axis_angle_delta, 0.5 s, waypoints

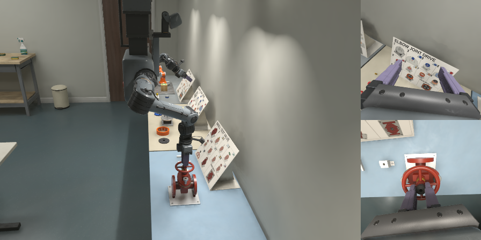R 241 -453 1029, 0 0 -100, 15 -99 0, 24. L 393 546 1208, 72 26 -64, 34 -94 0, 94. Base. Camera 44 -1689 1856, 12 90 -42, 99 -12 3

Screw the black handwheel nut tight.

right position: 0.0 0.0 0.1; rotation: 0.00 0.00 -1.00 61.7; gripper: 1.9
left position: 0.0 0.0 0.0; rotation: -0.06 -0.08 1.00 0.3
base: 0.0 0.0 0.0
